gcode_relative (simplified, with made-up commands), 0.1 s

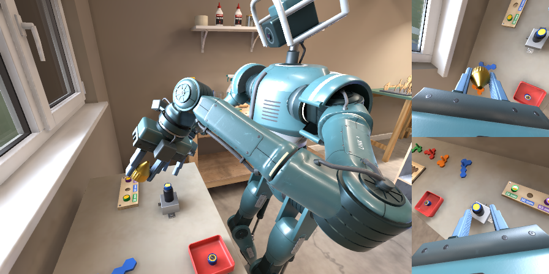R 454 -15 137, 53 45 -72, 65 -76 0, 42. L 534 189 274, 57 -16 -81, -82 -14 -56, 38. Base. Camera 501 592 526, -26 -88 -41, -96 29 -1

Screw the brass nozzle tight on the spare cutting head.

T1 G91 G1 X0.5 Y-20.2 Z3.4 A0.2 B-0.5 C0.0 S41.9
T2 G91 G1 X-6.1 Y-17.1 Z-10.7 A0.9 B3.7 C0.3 S0.0
